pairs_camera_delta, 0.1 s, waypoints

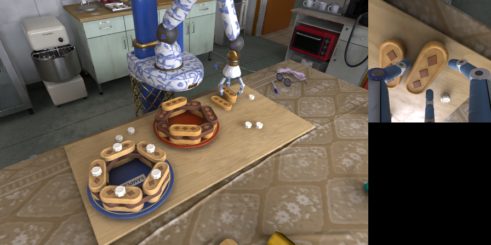R 239 -170 1264, 0 79 62, 88 -30 38, 85, tips 0 -51 147, 44 25 147, -44 25 146. Base. Camera 706, -1 -78 -62

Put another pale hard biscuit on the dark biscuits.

position x=+0 y=+2 z=+1 rotation rx=+0.2 ry=-0.3 rz=+0.0 grip=+1 index index_x=+0 index_y=+0 index_z=+0 middle middle_x=+0 middle_y=+0 middle_z=+0 | base forward=+0 left=+0 turn_left=+0.0
